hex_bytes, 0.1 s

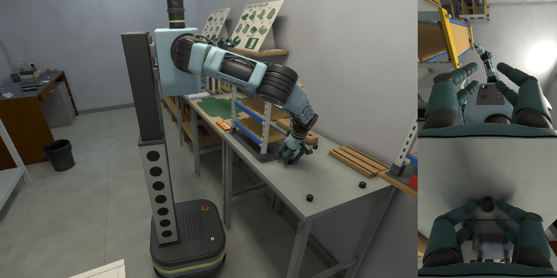R 339 550 832, -9 97 24, -93 1 -36, 33, tips 18 -25 131, 19 25 131, -19 25 131, -19 -25 131. L 103 130 1252, 35 1 -94, -2 -100 -2, 31, tips 19 23 131, 19 -23 131, -19 -23 131, -19 23 130. Base. Camera 1350, -2 47 88, 100 3 0

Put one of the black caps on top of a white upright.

800800800800800800DB28008138008007DE7F98007DE7F980081C7F9800800800800800800BA7800800800800800800800800800800800800800800800
